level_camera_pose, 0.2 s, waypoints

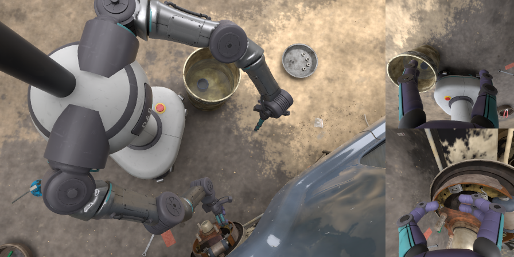R 128 900 -215, 52 48 -70, -2 -81 -58, 26, tips 0 -20 84, 8 17 85, -8 17 85. L 234 798 150, 0 100 0, -23 0 -97, 83, tips 0 50 96, 8 -49 97, -8 -49 97. Camera 1272, 1 99 13, 100 -1 0
R532725196552548430498419442026t500500500i500500500m500500500 L559699287500600500477500403083t500500500i500500500m500500500

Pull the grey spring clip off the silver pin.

R533725195552549430498419442023t500502500m500499500 L558700288
